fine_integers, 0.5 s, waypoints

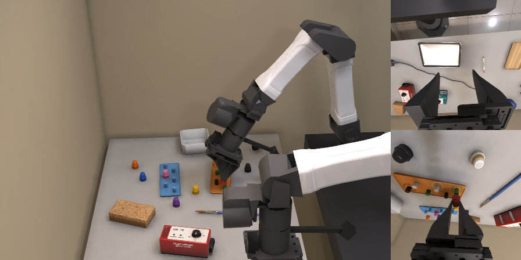R 417 -239 50, 50 2 -87, -5 100 0, 15. L 306 302 190, 1 0 -100, -2 100 0, 75. Camera 469 1142 1044, 2 -85 -52, -100 0 -4
41673,-23934,4984,-660,26154,153,1543,30573,30161,18986,-302,31355,57,7500

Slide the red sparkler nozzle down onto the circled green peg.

41123,-23859,4502,-516,26198,84,545,30565,30173,18986,-309,31354,57,7500
